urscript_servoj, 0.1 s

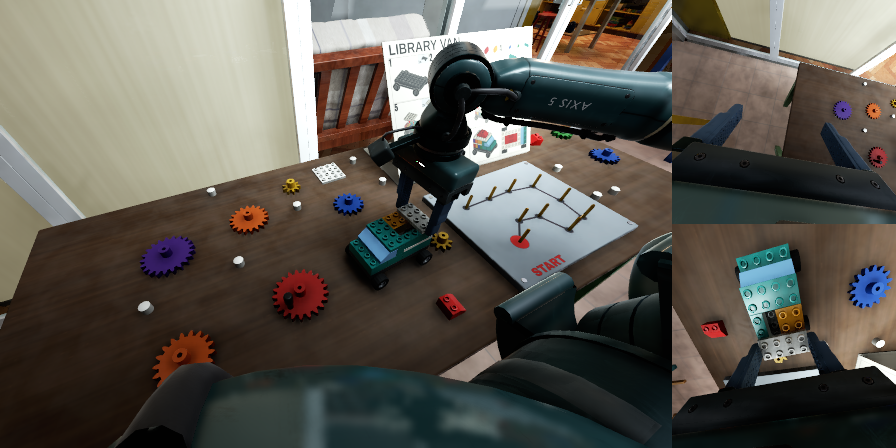R joints 106 76 -96 129 -82 94 -42, 335 -298 89, 1 -1 -100, 100 8 1, 63. L joints 16 105 29 112 107 -94 28, 367 403 340, 57 1 -82, 0 -100 -1, 110. Torso joints 230. Base. Head -26 46. Camera 100 -34 400, 63 -30 -72, -44 -90 0
servoj([1.8482, 1.3319, -1.6818, 2.2583, -1.4295, 1.6487, -0.7245]) # right
rq_move(110) # right
servoj([0.2810, 1.8354, 0.5069, 1.9517, 1.8629, -1.6427, 0.4938]) # left
rq_move(0) # left
set_torso([0.230])
set_base([0.000, 0.000, 0.0000])
set_head([-0.4507, 0.8003])

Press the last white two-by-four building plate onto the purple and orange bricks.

servoj([1.8429, 1.3336, -1.6841, 2.2581, -1.4336, 1.6468, -0.7269]) # right
rq_move(135) # right
servoj([0.2758, 1.8447, 0.5093, 1.9460, 1.8688, -1.6387, 0.4919]) # left
set_torso([0.229])
set_base([0.000, 0.000, 0.0002])
set_head([-0.4485, 0.8004])
